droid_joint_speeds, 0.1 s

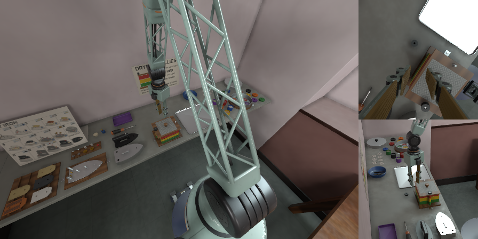R joints 2 38 118 1 24 64, 691 -16 169, -1 1 -100, -91 -41 1, 44. Torso joints 252. Base. Head -28 49. Camera 49 173 839, 58 -31 -75, -47 -88 0

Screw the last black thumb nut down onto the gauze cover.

[0.14, 0.20, -0.22, 0.10, 0.04, -1.65, 0.75, 0.000, 0.000, 0.000, 0.00, 0.00, 0.00]
